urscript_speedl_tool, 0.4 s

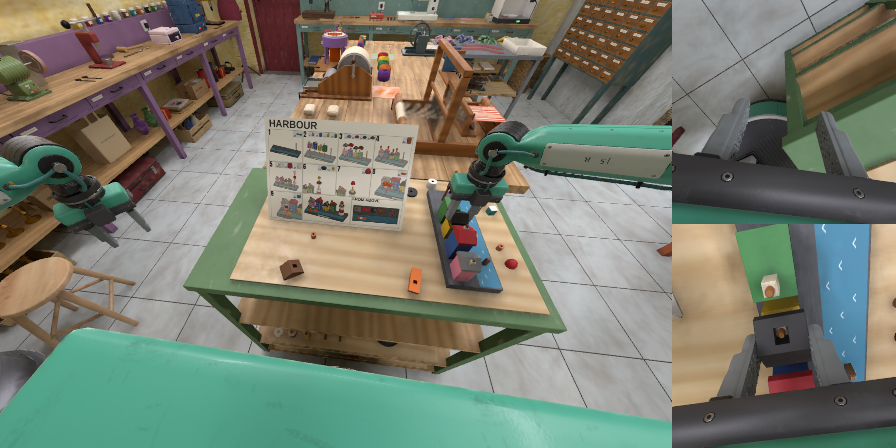R 332 445 407, 0 100 -1, 99 0 -12, 41. L -503 432 334, 0 100 1, 73 0 68, 59. Base. Camera 555, 0 76 65, 100 0 0

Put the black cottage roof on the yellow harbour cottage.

speedl(in_tool([0.000, -0.001, 0.036, 0.00, 0.00, 0.00]), a=5) # right
rq_move(183) # right
speedl(in_tool([0.000, 0.000, 0.000, 0.00, 0.00, 0.00]), a=5) # left
rq_move(117) # left
set_base([0.000, 0.000, 0.000])
